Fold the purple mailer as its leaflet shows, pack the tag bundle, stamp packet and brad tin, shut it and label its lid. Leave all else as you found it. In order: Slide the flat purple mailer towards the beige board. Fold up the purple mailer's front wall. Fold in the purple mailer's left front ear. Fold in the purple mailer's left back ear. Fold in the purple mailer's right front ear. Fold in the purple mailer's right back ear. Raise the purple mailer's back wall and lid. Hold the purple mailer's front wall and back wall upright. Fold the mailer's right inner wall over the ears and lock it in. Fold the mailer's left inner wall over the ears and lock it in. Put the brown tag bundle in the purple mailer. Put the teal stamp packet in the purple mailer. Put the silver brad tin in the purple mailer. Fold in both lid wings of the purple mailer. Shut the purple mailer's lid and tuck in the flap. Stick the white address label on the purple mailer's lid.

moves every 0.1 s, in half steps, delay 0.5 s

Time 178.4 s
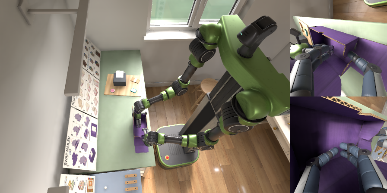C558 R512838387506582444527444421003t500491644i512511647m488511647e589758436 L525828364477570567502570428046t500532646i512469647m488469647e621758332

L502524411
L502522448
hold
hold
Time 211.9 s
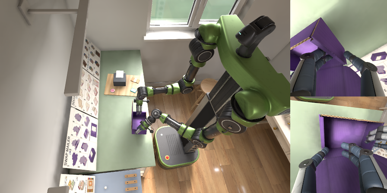C558 R512817408493584447521449417039t500459650i512515647m488515647e604759441 L513816368458590505444478420026t500522645i512478647m488479646e619759333

hold
hold
hold
L506498500
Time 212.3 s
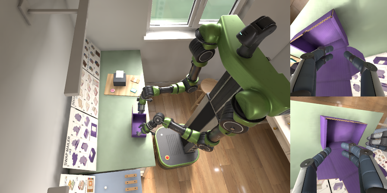C558 R515810408486586451528456415018t500479647i512515647m488515647e611758443 L515812366458589519448494415026t500522645i512479647m488479646e624758331

R504498499 L507500499
R504498499 L507500499
hold
hold
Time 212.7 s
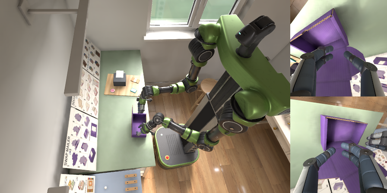C558 R515810408486586450528455415013t500484646i512515647m488515647e611758443 L515812366458589519448494415026t500522645i512479647m488479646e624758331

R501514523510512499500t500499500i500502500m500502500 L510510472503494492500
R504528547520524499500t500491500i500510500m500510500 L520522443508488485500
R518536572536536498500t500482500i500518500m500518500 L530534410520484472500
R532532586550540499500t500477500i500523500m500523500 L543536394531484465500
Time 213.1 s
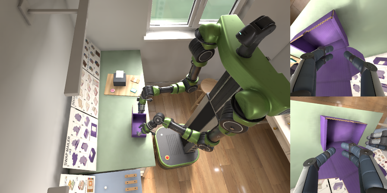C558 R515810408486586450528455415013t500484646i512515647m488515647e611758443 L516812366458589519448494415026t500522645i512479647m488479646e624758331

R534512603562538502500 L561530384538486462500
R521492619568532502500 L580522385538488464500
R499476633567524498500 L599520398528488468500
R477468642560518490500 L614524412513486470500
R461468645547514481500 L621532426495484470500
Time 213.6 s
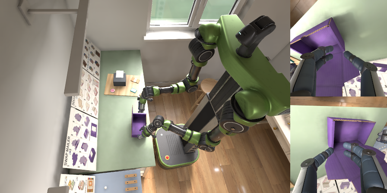C558 R516815416481591464515466407038t500472646i512527647m488527647e613757444 L519816357467592522453505412026t500522645i512479647m488479646e627758330

R451472648534510476500 L625538434484480469500
R448484651519510473500 L624542435471476470500
R449496652509510474500 L623542431461472470500
R452512653497512479500 L617542425452466475500
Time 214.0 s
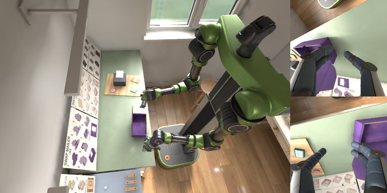C558 R519814436478598503498502400063t500459646i512540647m488540647e612758444 L532820338483591539464531412026t500522645i512479647m488479646e635757332

R456524654490514485500 L608542420449462481500
R462540652480518496500 L592542420450458488500
R467552645476522505500 L578540425457458493500
R476562632476528515500 L570536440469462495500
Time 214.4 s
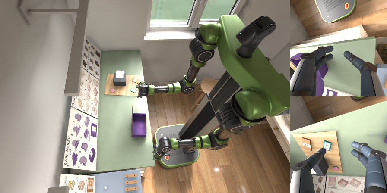C558 R512810461492597521494520402064t500459646i512540647m488540647e599758440 L553827326495595529480528406026t500522645i512479647m488479646e645755334

R486562618479532518500 L561528458480470496500
R499550599486532517500 L546518476490480495500
R508534583492526512500
R510518552498516507500
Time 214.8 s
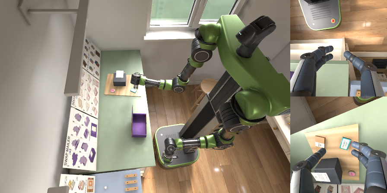C558 R505815486502599514487514402064t500459646i512540647m488540647e584757444 L570834313502600503503503400026t500522645i512479647m488479646e652753334

R508506528500508503500
R504502507
hold
hold
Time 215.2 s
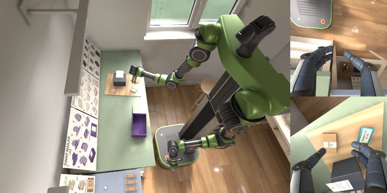C558 R502825505494600502469501405064t500459646i512540647m488540647e577755452 L580838306505600493520492402026t500522645i512479647m488479646e653753335

hold
hold
hold
R502496499 L500500500
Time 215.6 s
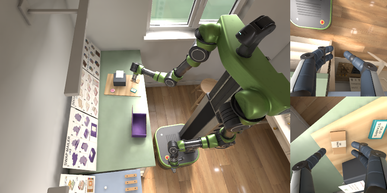C558 R503827510493600502464499407064t500459646i512540647m488540647e576754453 L580838305506600492520491402026t500522645i512479647m488479646e653753335

hold
hold
L502498499
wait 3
R497516500
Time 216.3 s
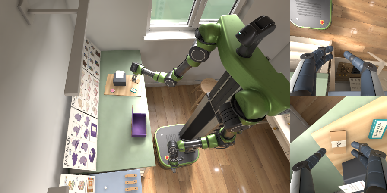C558 R503826510493600502464500407064t500459646i512540647m488540647e576754453 L580838305506600492520491402026t500522645i512479647m488479646e653753335

R494536500502500499500
R494550500
R497550500
R500542500
R502530499
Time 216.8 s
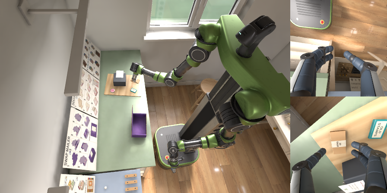C558 R503827510493600502464500407064t500459646i512540647m488540647e576754453 L580838305506600492520491402026t500522645i512479647m488479646e653753335

R502516499
hold
hold
hold
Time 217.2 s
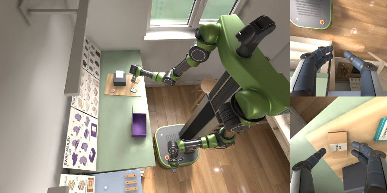C558 R502835510494600503464500407064t500459646i512540647m488540647e572753455 L580838305506600492520491402026t500522645i512479647m488479646e653753335

hold
Rt500505500i500495500m500495500
hold
R503502500t500505500m500495500
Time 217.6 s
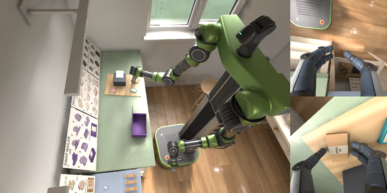C558 R502837510493600503464500407064t500459646i512540647m488540647e572753455 L580838305506600492520491402026t500522645i512479647m488479646e653753335

Rt500505500i500495500m500495500
Rt500505500m500495500
Rt500505500i500499500m500495500
Rt500505500m500495500
Rt500505500i500499500m500495500
Rt500503499i500497500m500498499
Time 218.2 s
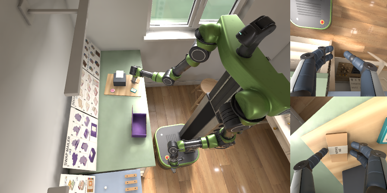C558 R502837510493600502464500407056t500464646i512539646m488535647e572753455 L580838305506600492520491402026t500522645i512479647m488479646e653753335

Rt500506498i500493500m500495499
Rt500509497i500490499m500492498
Rm500491498
R503500500t500508498i500491499m500489498
